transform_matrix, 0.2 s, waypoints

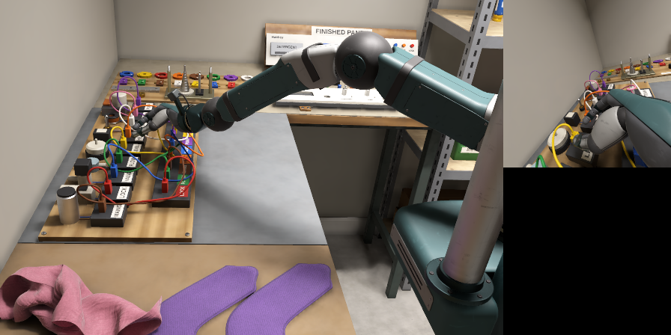R 540 694 86, -6 86 -50, 100 7 0, 14, tips 15 27 125, 15 67 126, 6 44 74. Base. Camera -553 522 608, 87 -9 -49, -7 -100 6
matrix: -0.035 0.998 -0.058 0.540 0.500 0.068 0.863 0.694 0.865 0.001 -0.502 0.086; gripper: 0.014; thumb: 0.015 0.027 0.125; index: 0.015 0.067 0.126; middle: 0.006 0.044 0.074
base: 0.000 0.000 0.000

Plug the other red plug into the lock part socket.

matrix: -0.039 0.997 -0.065 0.541 0.500 0.076 0.862 0.707 0.865 0.001 -0.502 0.078
